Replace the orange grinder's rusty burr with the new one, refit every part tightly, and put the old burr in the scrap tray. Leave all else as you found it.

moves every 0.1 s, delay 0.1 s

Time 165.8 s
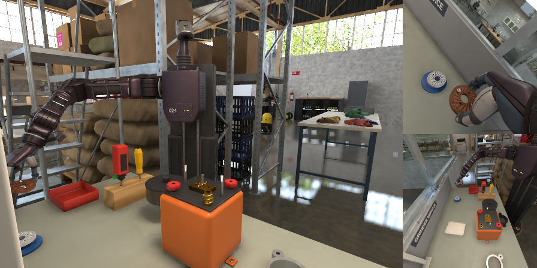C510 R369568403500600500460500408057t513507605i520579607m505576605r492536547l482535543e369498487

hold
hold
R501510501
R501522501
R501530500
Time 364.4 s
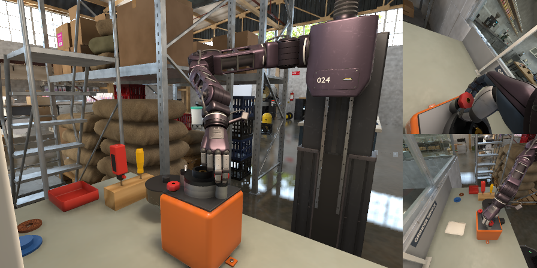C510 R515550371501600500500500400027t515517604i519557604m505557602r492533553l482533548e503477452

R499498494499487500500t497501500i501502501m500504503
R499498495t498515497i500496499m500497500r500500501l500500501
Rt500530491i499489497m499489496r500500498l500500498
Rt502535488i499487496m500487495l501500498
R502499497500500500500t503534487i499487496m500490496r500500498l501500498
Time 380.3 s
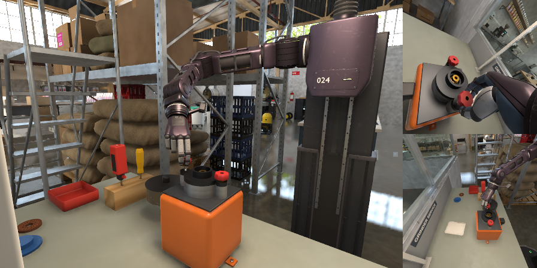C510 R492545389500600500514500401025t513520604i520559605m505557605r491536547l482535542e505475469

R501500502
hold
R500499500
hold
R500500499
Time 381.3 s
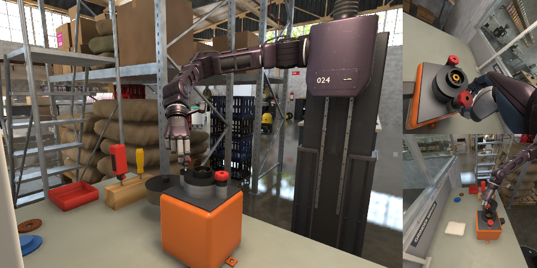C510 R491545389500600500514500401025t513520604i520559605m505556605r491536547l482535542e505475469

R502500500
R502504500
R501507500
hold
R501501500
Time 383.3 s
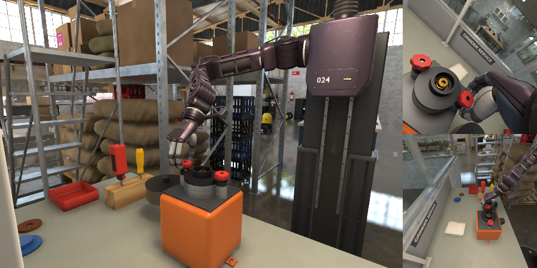C510 R492548390500600500440500420032t511517604i520564605m505561605r491536547l482535543e506479472

Rt501494500i500503500r500499506l501498505
Rl500500503
Rl500500502
Rr500500502l500500501
hold
Rl501500501
Rr500500501
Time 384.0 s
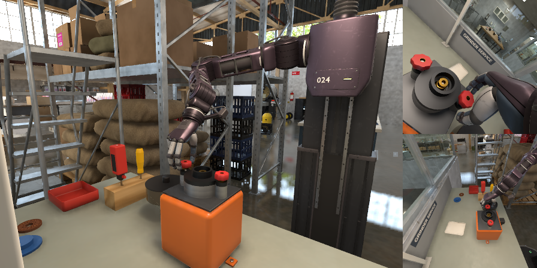C510 R492548390500600500440500420047t512510604i520569605m505569605r491534555l482534549e506479472

hold
R501499499r500499501l500500501
R500499496
R499499493500501501500l500499501
R499500491
R500500490
R501499486
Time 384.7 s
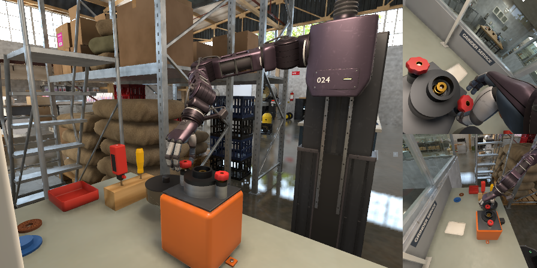C510 R492548387500600500439500421048t512509604i520569605m505569605r491534556l482533550e506480470

R501499480t501503500
R495499479t502506500
R487499481t502510500
R481500491t499512500
R479500502t496512500
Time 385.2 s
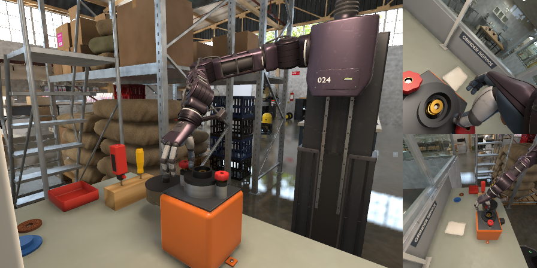C510 R489547378500600500439500420050t517506604i520569605m505569605r491534556l482533550e505482462

R483500514t494507500
R492500521t493502500
R505500520t496498500
R514500516t497494500
R519499506t500493501
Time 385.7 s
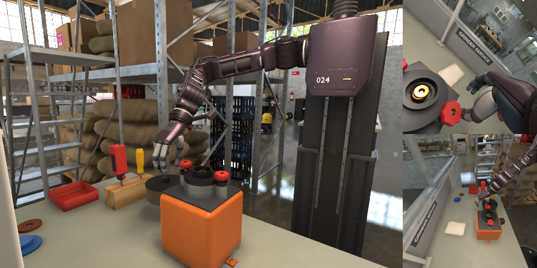C510 R485548386500600500439500421038t510518604i520569605m505569605r491534556l482533550e505481467

R522500497t503492501
R519500487t507492501
R512499479t511496501
R500499477t513503501
R488499480t510509501
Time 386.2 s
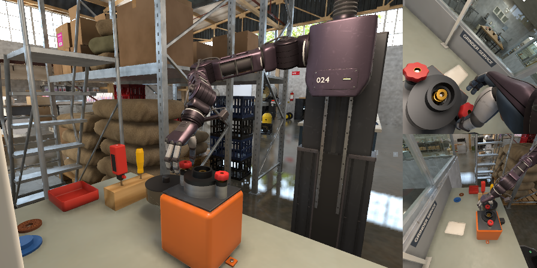C510 R492548382500600500440500420056t511500604i520569605m505569605r491534556l482533550e506482466

R481499491t504512500
R479499502t499512500
R484500513t496509500
R491500520t494504500
R503501521t492498500
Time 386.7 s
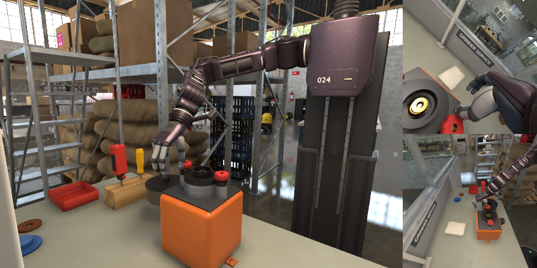C510 R484548381500600500439500421038t521518604i520569605m505569605r491534556l482533550e505482463

R513501518t491493500
R521501509t494487501
R524501498t498485501
R519500487t504487501e498501489
R512499479t509492501
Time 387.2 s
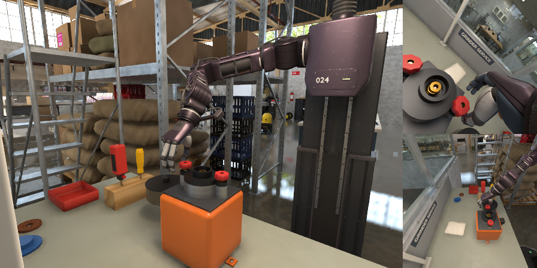C510 R490548387500600500439500421047t503509603i520569605m505569605r491534556l482533550e506482469

R500499477t511499501
R488500480t511506501
R480500490t505509500
R478500501t499510500
R483500513t495510500
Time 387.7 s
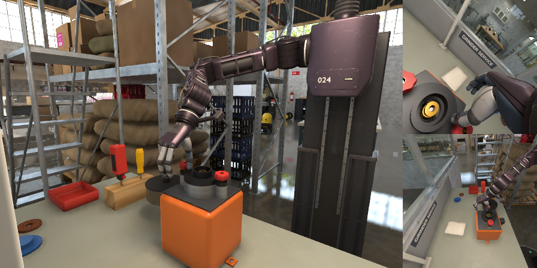C510 R487548378500600500439500420052t522504604i520569605m505569605r491534556l482533550e505482461

R491500521t493506501
R502501522t491499501
R513502519t489492501
R521502510t492487501
R524501498t497485501
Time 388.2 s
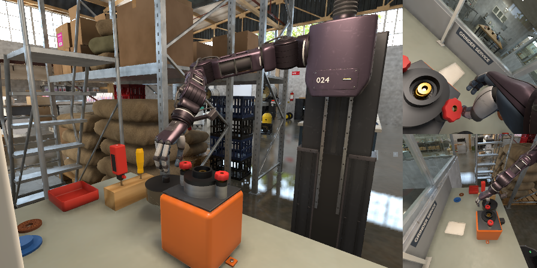C510 R486548387500600500439500421036t509520604i520569605m505569605r491534556l482533550e506481468

R519500486500500500500t503487500
R512499479t508492500
R500499478t511500501
R488499481t510506501
R480500490t504509500
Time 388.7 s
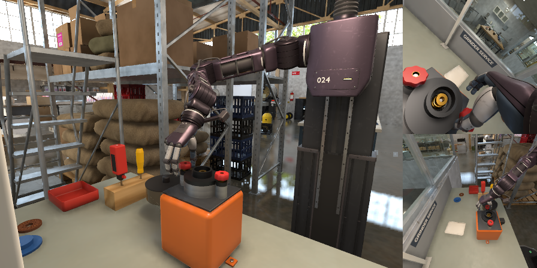C510 R491548380500600501439500421057t514499604i520569605m505569605r491534556l482533550e505483464

R478500501t499511500
R482500512t494511500
R490500521t490507500
R502501523t490500501
R513501519t490494501
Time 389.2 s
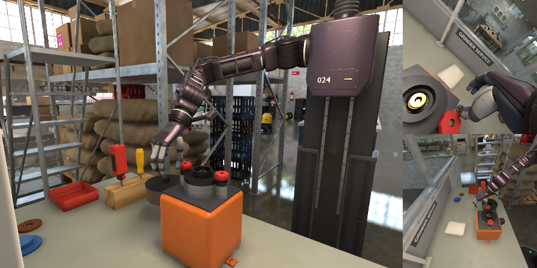C510 R483548383500600500439500421036t516520603i520569605m505569605r491534556l482533550e505482464

R521501508t495489501
R523501497t498489501e500500499
R518500487t504490501e498500490
R511499479t509494501
R500499478t512501501
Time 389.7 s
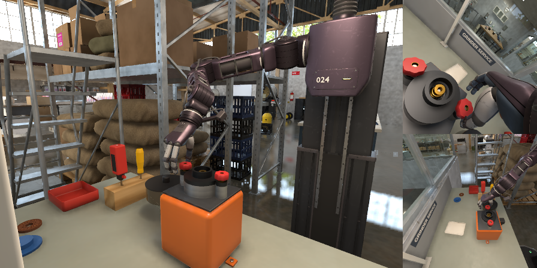C510 R491549385500600501439500421054t502502603i520569605m505569605r491534556l482533550e506481467

R489499480t511508501
R481500490t505513500
R478500501t499514500
R482500512t495514500
R488500520t490512500
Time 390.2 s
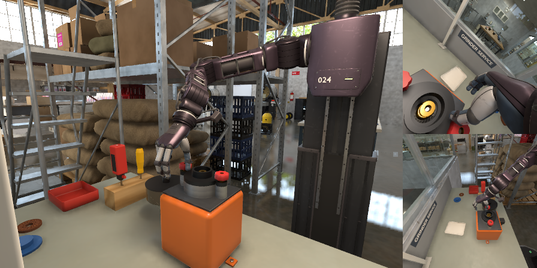C510 R486549379500600500439500421050t527506604i520569605m505569605r491534556l482533550e505482461

R498501523t484508500
R507503522t482499501
R516504514t484489502
R520504505t483478504
R517504496t482470505
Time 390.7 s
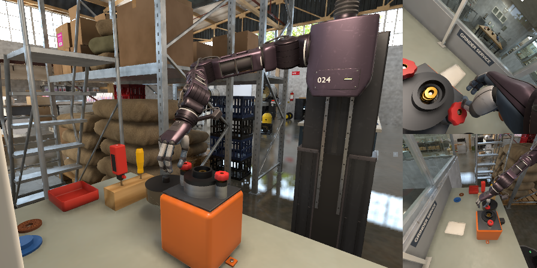C510 R488548385500600499439499421019t518537598i520569605m505569605r491534556l482533550e506481468

R512504488t486463504
R502504486t492458503
R493505488t498457501
R486506497t503460499
R483506508t506466497
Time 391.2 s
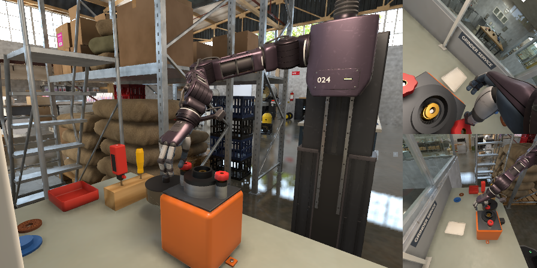C510 R488547377500600500440500420043t501513603i520569605m505569605r491534556l482533550e505483462

R487506518t507472495
R494505526t503476495
R504506528t497479495
R514506527t491478496
R521507519t488475496
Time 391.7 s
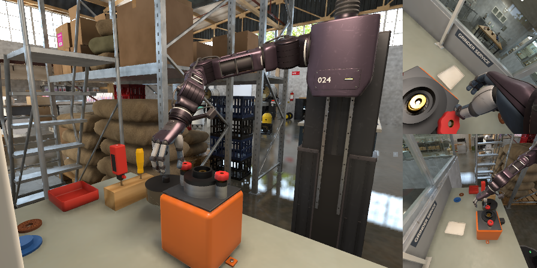C510 R484547382500600499439499421035t523521604i520569605m505569605r491534556l482533550e505481466

R524507509t487470498e501502502
R520508499t489469500e499503492
R515507490t493467502
R505506488t499468503
R496506488t505471503
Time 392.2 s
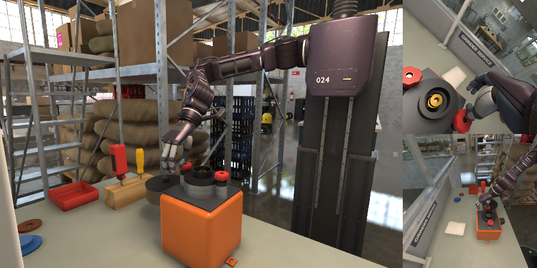C510 R490547381499600500439499421029t504527598i520569605m505569605r491534556l482533550e505482465

R495506493t509475503
R499506498t512481502
R501505501t514484501
Rt513486501
Rt511486500
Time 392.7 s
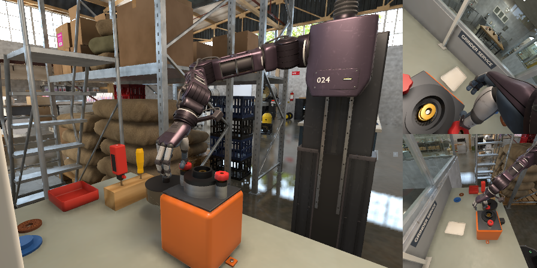C510 R487548378500600501439500420044t511512601i520569605m505569605r491534556l482533550e505482461

R498504505
R490503509
R487501515
R491501521t496493500
R500501524t486492501
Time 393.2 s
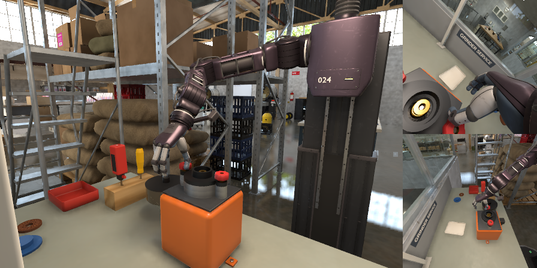C510 R485548380500600500439500421048t533508600i520569605m505569605r491534556l482533550e505482462

R509502524t480490502
R516503517t476486502
R518505509t474483503i500499500m500499500
R513506508501493501500t480489505i500496500m500497500
R506506513501487501500t486500504i499491500m500492499r500500498l501500498
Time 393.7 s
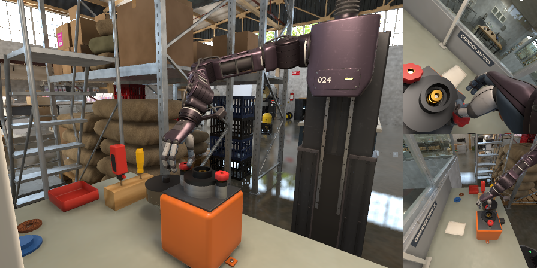C510 R491547384500600499439499421032t526523600i520568605m505568605r491534556l482533550e506481468

R501506516502484501500t490509500i499487498m500488497
R498506516502482500500t489481504i500503500m500502500r500500501l500500501
R496505513501477500500t484470506m500507502r500500501
R495504510501472501500t481461506e498486501
R495505509501469501500t477462503e497489495
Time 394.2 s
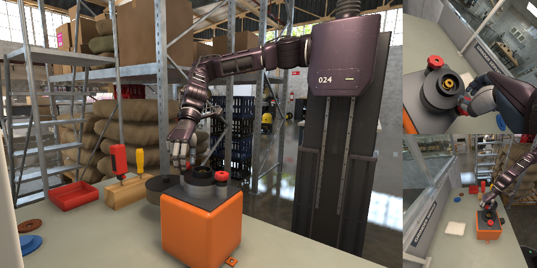C510 R493548388500600500470501405031t525523603i520566605m505566605r491533555l482533550e506479472

R496501501500468500500t488487499
R501499498500468500500t501506500
R503498497499477500500t505512501
R503498498t505510500
Rt503505500
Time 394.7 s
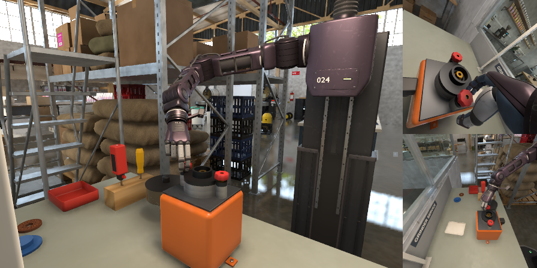C510 R491549389500600500518500402047t510508604i520567605m505568606r491533555l482533550e505477469

Ri500497500m500496500
Rt501512500i500488500m500488499
hold
Rt500510500i500495500m500495500
Rt500503500i500502500m500498500
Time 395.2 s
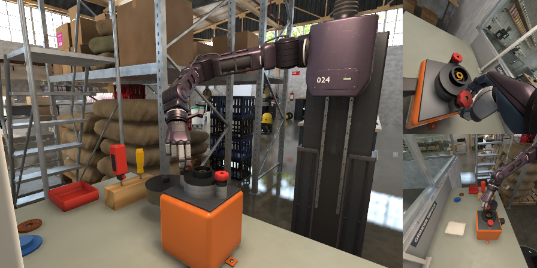C510 R492549389500600500518500402027t513519604i520560606m505557605r491533555l482533550e505478468

R501500501t501507498i499494499m500497499l501500499
Rt502519494i499487496m500491496r500500498l501500498
Rt502523492i498483495m500488495
Rt502519494i498486496m500491496r500500497l501500498
Rt502520494i498485496m500491497l501500498
Rr500500498
Rr500500498l500500498
hold
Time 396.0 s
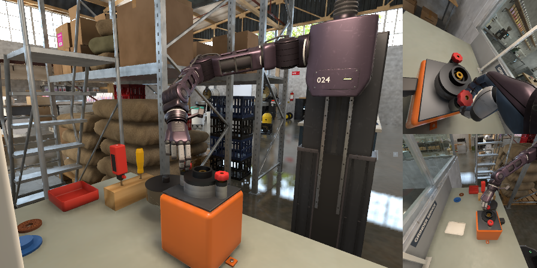C510 R491549389500600500518500402023t513522604i520559605m505555604r492533552l483533547e505478468

Rr500500498l500500498
R502500501500510501500
R502500501500523501500t502522492i498485496m499490496r500501498l500501498
R502500502500530500500t504526490i497483495m499488495
R503500501500531499500t505528489i497482495m499487495e503505509
R503500501500532500500r500501499l500501499
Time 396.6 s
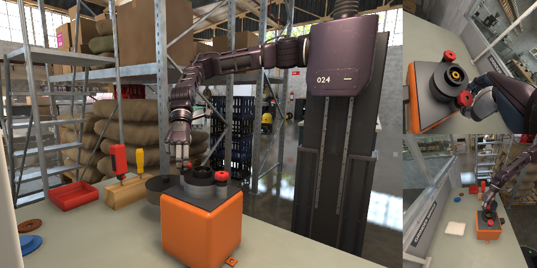C510 R492549389499600500491500400023t511522604i520559605m505555604r492534549l482534544e506476471

R502500501500536500500t506527490m500488495e504517504
R502500500500541500500t505524492i498484496m501489496r500501499
R501500500500542501500t505521493i499486496m501491497
R501500499500539501500t505518494i499487496m500493497r500501499
R501499499500526501500t505515496i498489497m500494498
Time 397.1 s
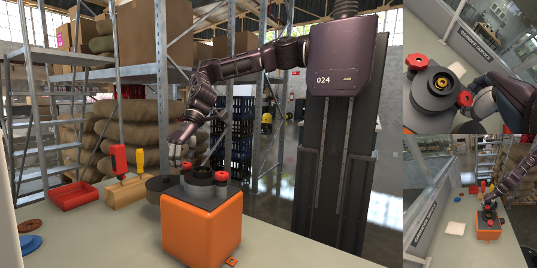C510 R492549390500600500431500428023t511521604i520559606m505555605r492535548l482535543e507483471

R501499499500511500500t506513497i498491498m500495498
R501499499500503500500t506512497i498492498m500496499
Rt507513497
Rt507516496i498491498m499495498
Rt507521494i498489497m499492497
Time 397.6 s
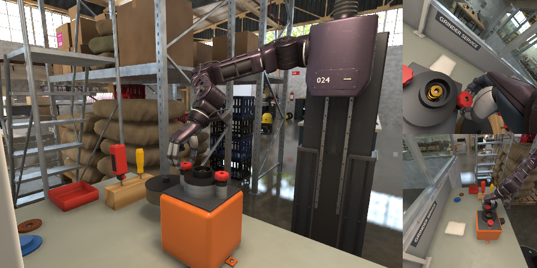C510 R492549390500600500416500446024t511520604i521558605m505555605r492536547l482535543e507486468

hold
Rt503509498i499495499m500497499
Rt500499500i500501500m501501500
Rt500497500i500503500m501503500
Rt500496500i500505500m500505500
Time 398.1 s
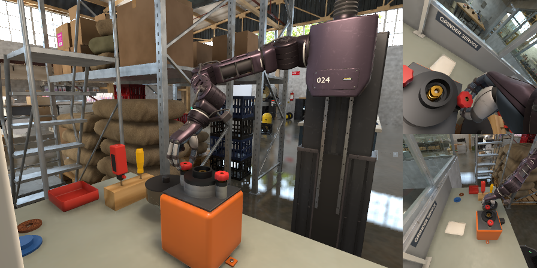C510 R492549390500600500416500446026t510518604i520559606m505555605r492536547l482535543e507486468

Rt502491500i500509500m500513500r500499502l500499502
R501500500i500507500m500510500r500498505l500499504
Rt502496500r500500504
Rr500500503
Rl500500501
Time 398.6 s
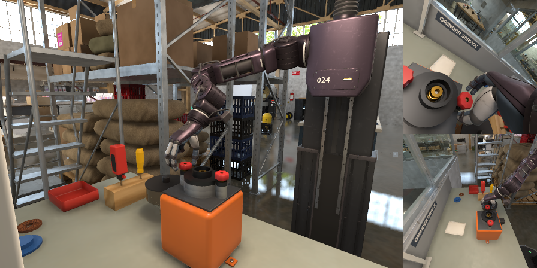C510 R492549390500600500416500446045t512510604i520568606m505567605r492535552l482534547e507486468

Rr500500502l500500501
R501500499500495500500l500500501
R500500499500488500500r500499503l501499503
R500499499500485500500
R500499499500484500500
R500499499500476500500
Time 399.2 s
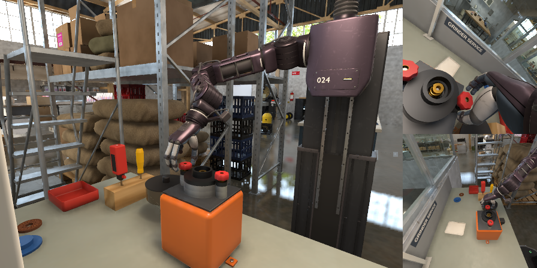C510 R492549389500600500424500435044t512511604i520568606m505567605r492534555l482533550e507485470

R501500499501465500500
R502500500500462500500
R501499500499464500500e498487502
R500499500500465500500
R500499500500466501500
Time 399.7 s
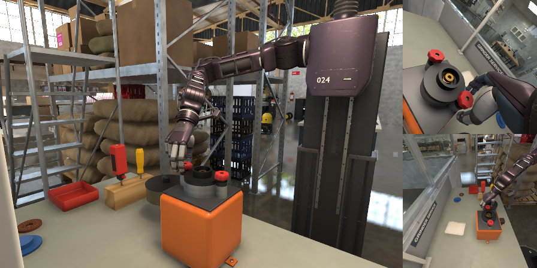C510 R492549389500600501472501404044t513511604i520568606m505567605r492533555l482533550e507480473

R501500499500466500500
R502499499499475500500
R503499499499489500500
hold
R502499500t500503500i500497499m500498500
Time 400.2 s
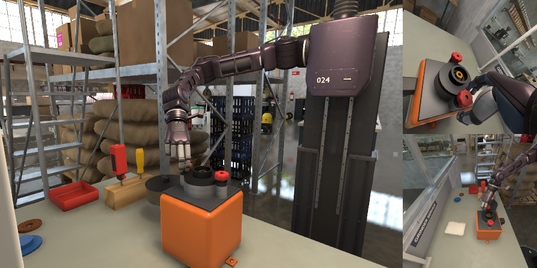C510 R491549389499600500518500402044t513511604i520568606m505567605r492533555l482533550e506480469

Rt500512500i500488499m500489500
Rt500502500i500498500m500498500
Rt501511498i499496499m500496499r500500499l500500499
Rt502519494i498491498m500493497r500500498l500500498
Rt503531489i498484496m499485495r500500497
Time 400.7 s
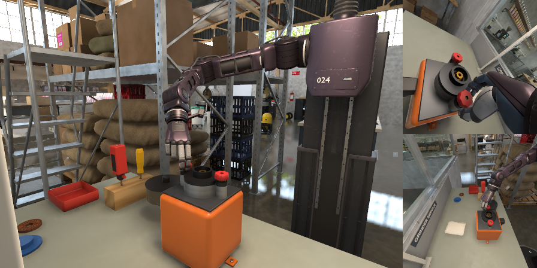C510 R491549389499600500518500402032t513518604i520562605m505562605r492533555l482533550e506480469

Ri498484496l501500498
Ri498482495m500490497r500500498l501501498
Rt504525491i498482496m501492498r500500498
Rt504522492i499484496m501494498r500500498l500500498
Rt505525491i499483496m500493498r500500498l500500498
Rt505527489i498482495m500492497r500500498
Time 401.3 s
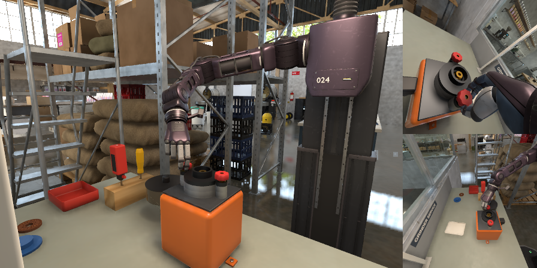C510 R491549389499600500518500402022t511523603i520560605m505555603r492533551l483533546e506480469

R503500500501509500500r500500498l500500498
R503500501501523500500t506530488i497479494m500489496l500501498
R504500501500530500500t507529488i497480494r499501499
R504500501500532500500t509528490m500490497
R504500501500533500500t511524491i497484495m500491497r500501499l500501499e504510508
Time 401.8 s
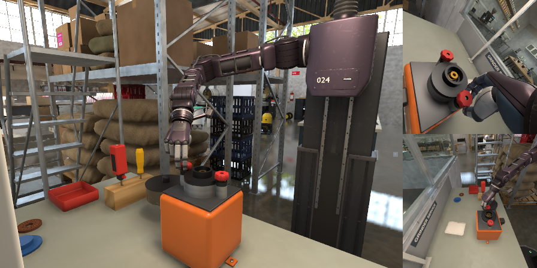C510 R491549389499600500486500401020t507524603i521559605m505555604r492534548l482534543e506478472

R503500501500538500500t513521494i497486497m500493498r500501499
R503500500500542500500t514516496i498489498m500495499r500501499
R503500499500543500500t513512497i498491498m500497499
R503500498500539500500t511508499i498492498m500499500r500501499
R503500498500526501500t510506499i498493498m499500500r500501500
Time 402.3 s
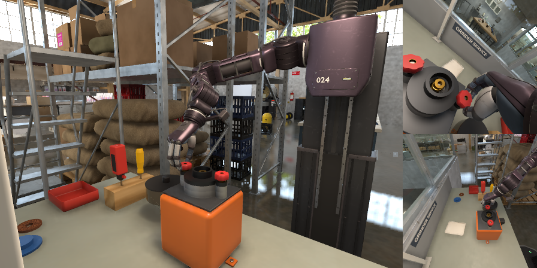C510 R492549390500600501425501434022t507523604i521559606m505555605r492535547l482535542e507484471

R502500499500511501500t509506499i498494498l500500501
Rt510508499m500498499r500500502
R501499500t512512498i498492499m500497499
R501499499t513519495i498488498m500493498
Rt513526491i497484496m500490496
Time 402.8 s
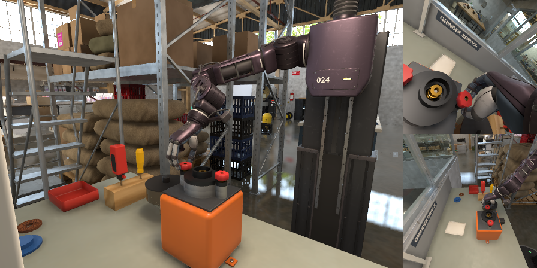C510 R492549390500600501416500446023t509522604i520559606m505555605r492536548l482535543e507487468

Rt510521493i498487496m500494497r500500499
Rt504508499i499495499m500500499
Rt499498500i501501500m500503501r500500501
Rt500496500i501503500m500505501r500500501
Rt501495500i500505500m500507501
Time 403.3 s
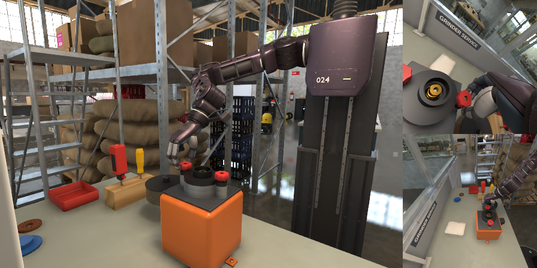C510 R492549390500600501416500446023t508521604i520560606m505554604r492535549l482535543e507487468

Rt503489500i500510499m500514501r500500502l500500501
Rt504489500i500507500m501513501r500500503l500498504
Rt504493500i500503500m501507501r500499505
Rt502499500l500499502
Rm500499500r500499503l500500501
